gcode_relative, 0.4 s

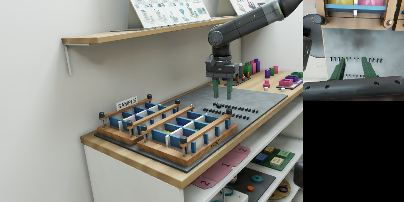R 411 225 102, -1 0 -100, 87 49 0, 40. Base. Camera -386 845 414, 88 -36 -30, -40 -91 -9

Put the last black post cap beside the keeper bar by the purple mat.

G91 G1 X72.4 Y-38.0 Z-29.1 A0.1 B-0.1 C-4.8 S40.0
